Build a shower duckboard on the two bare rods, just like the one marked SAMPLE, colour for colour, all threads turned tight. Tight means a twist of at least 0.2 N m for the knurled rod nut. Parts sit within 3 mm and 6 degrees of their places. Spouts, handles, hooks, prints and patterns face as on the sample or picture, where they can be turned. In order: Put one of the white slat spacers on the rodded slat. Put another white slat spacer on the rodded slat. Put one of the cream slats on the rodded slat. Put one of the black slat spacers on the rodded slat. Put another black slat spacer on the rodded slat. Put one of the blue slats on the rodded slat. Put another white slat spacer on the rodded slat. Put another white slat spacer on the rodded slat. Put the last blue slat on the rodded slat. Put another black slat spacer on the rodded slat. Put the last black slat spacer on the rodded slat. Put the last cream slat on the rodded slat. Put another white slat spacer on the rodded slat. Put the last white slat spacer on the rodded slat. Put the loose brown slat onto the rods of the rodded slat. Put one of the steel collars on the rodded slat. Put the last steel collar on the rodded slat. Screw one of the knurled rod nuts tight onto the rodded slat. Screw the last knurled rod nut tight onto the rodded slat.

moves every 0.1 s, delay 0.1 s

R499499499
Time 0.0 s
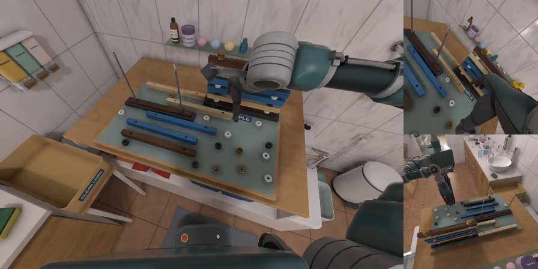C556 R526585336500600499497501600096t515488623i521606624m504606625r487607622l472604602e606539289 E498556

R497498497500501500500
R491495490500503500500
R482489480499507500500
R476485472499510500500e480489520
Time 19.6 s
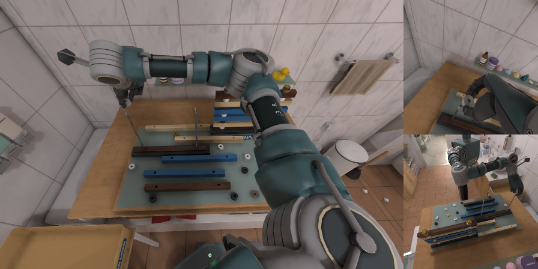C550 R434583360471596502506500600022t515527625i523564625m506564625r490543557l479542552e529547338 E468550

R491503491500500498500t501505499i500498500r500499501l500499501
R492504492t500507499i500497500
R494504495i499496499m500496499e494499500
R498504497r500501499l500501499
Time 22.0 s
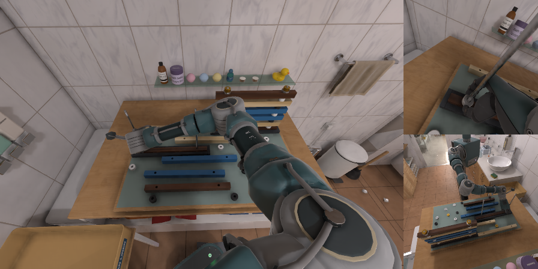C550 R431651357473596501506500600021t516528624i524564625m507564625r490542557l478542551e522580333 E468550

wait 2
Rt500506499i499496499m500496499
Rt500502500i500499500m500499500
Rt500499500i500501500m500501500
Ri500501500m500501500
Rt500498500i500502500m500502500
Rt500498500i500502500m500502500
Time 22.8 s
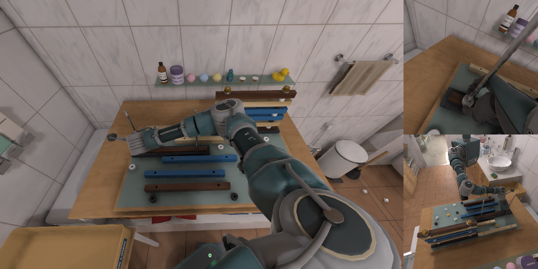C550 R431652357473596501506500600026t516526624i524567626m507567625r490543556l478542551e522580333 E468550

Rt500495500i500506500m500506500r500499502l500499501
Ri500506500r500500503l501498503
Rr500499504l501498505
hold
Rr500497504
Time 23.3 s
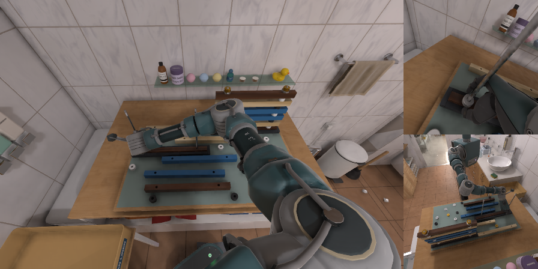C550 R431652357473596501506500600036t515522624i524573626m507572625r490542560l479539555e522580333 E468550

Rr500498504l500500502
R502498499r500499504
R512493497l500500502
R525487494500500499500r500500502
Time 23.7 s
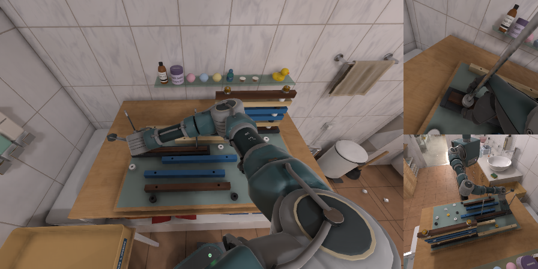C550 R432651357473596501506500600036t515521624i524573626m507573625r490540565l478539557e524579334 E468550

R536484487500499497500l501500502
R541486478500498495500e532487505
R540490469500498494500e529489503
R538493464500499494500e525493501
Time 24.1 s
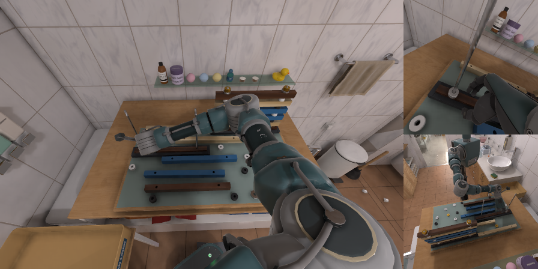C550 R447646351477597501504500600036t515521624i524573626m507573625r490540566l479539560e536575336 E468550

R536495461500499495500e523498499
R537496460499499496500e524499498
R537496460499499496500e523498498
R537496461500499496500
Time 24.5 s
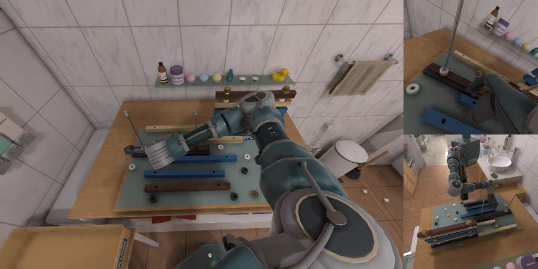C550 R462644336483599501503500600036t515521624i524573626m507573625r490540566l479539560e546574335 E468550

R536496461500498496500
R536498460500498495500e516503496
R535502461499498492500e509504497
R531506464499497490500e502506498
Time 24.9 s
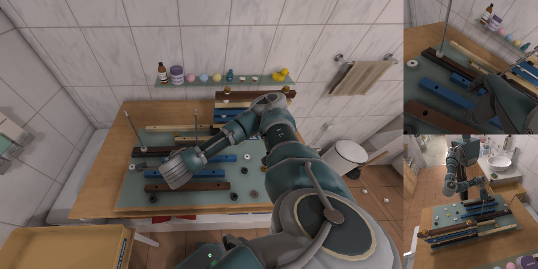C550 R477643320489599501500499600036t515521624i524573626m507573625r490540566l479539560e552576334 E468550

R523511474500498491500
R513514484500498494500
R505511492
hold
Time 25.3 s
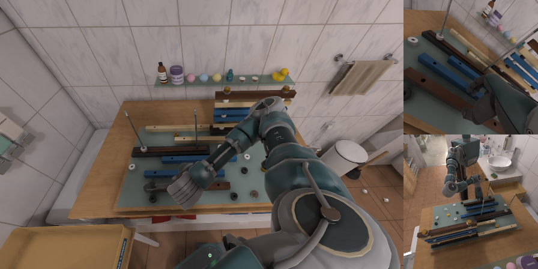C550 R486647312499600500497500600036t515521624i524573626m507573625r490540566l479539560e551579333 E468550

hold
R500499499
R500501499
R500511500
R500521500
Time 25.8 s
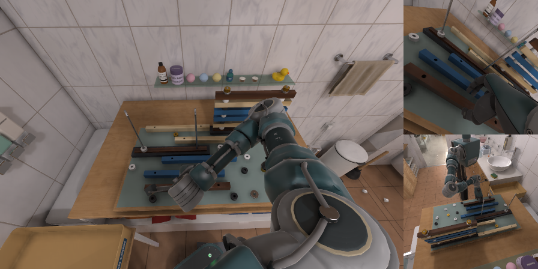C550 R487648311500600500497500600036t515521624i524573626m507573625r490540566l479539560e551580333 E468550

R500523500e499507498
R500517499
R500509499
hold
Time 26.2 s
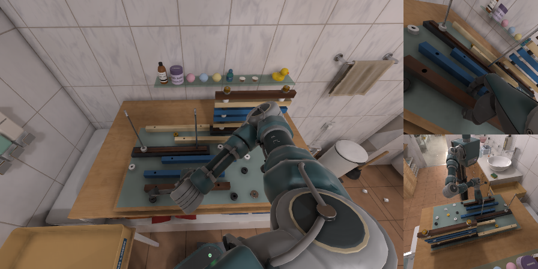C550 R487656312500600500497500600036t515521624i524573626m507573625r490540566l479539560e550583332 E468550

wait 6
R500500499
hold
hold
R500499499
Rt500506500i499494500m500494500
Rt500511500m500489500
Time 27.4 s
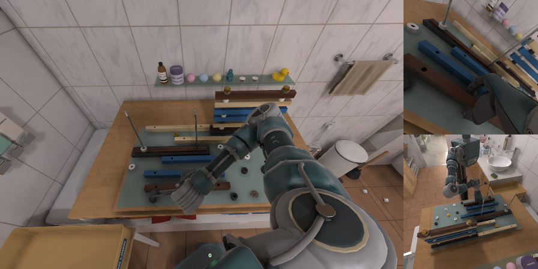C550 R487656312500600500497500600036t515521624i524573626m507572625r490540566l479539560e551583332 E468550

Rt499505500i500494500m500495500
Rt500504500i500494500m499495500
Rt500506498i500496499m499496498
Rt502520493i499491497m499490496r500500498l500500498
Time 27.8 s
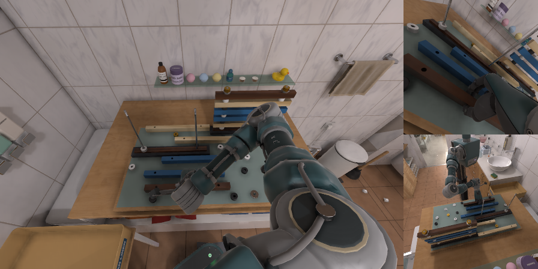C550 R487656312500600500497500600021t515528625i524565626m506565626r490540566l479539560e551583332 E468550

Rt503532487i498486495m499485493r500500497
Rt503530488r500500497l501500497
R500492498i498485495m500484493r500500497
R500480499t503528489i498486495m500485494r500500497l501501497
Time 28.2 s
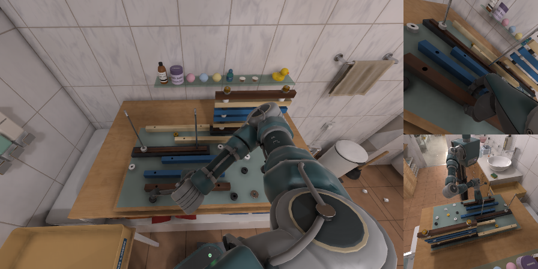C550 R487656312500600500497500600018t515531624i524564625m506564625r490540563l479539557e551582332 E468550

R498477500t503526490m500486494r500500497
R496485500t502524491i498488496m499487495r500500497l500500498
R495500499t502522492i499489497m499488495r500501497l500500498
R497511499t502521493i499490497m499489496l500500498
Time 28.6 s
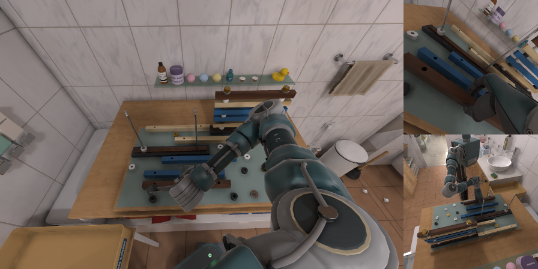C550 R486650312500600500497500600018t515531624i523564625m507564625r490540560l479540554e551580333 E468550

R499513499t502520493r500501498l500501498
R501507499t502519494i498491497
Rt501518494m499490496r500501499l500501499e499496501
Rl500501499
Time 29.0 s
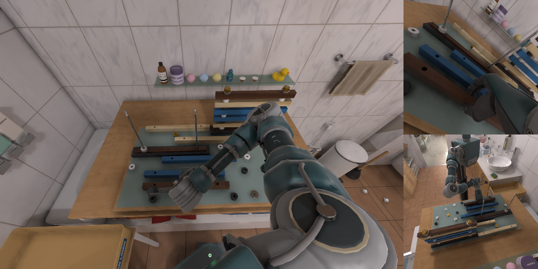C550 R486654312500600500497500600019t515530624i524564625m506564626r490541557l479541552e550582332 E468550

R499499499i499492497r499501499
hold
R500503499t501520493i499490497m500489495r499501499
R500508498t502522492i499489497m500488495r500502499
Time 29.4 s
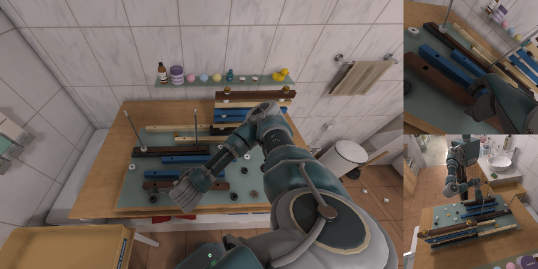C550 R486654312500600500497500600019t515530624i523564625m506564625r490542556l478542551e550582333 E468550

R500509498t502523492i499488497
Rm500487494
R499501499m500488495
Rt501522492i498490496
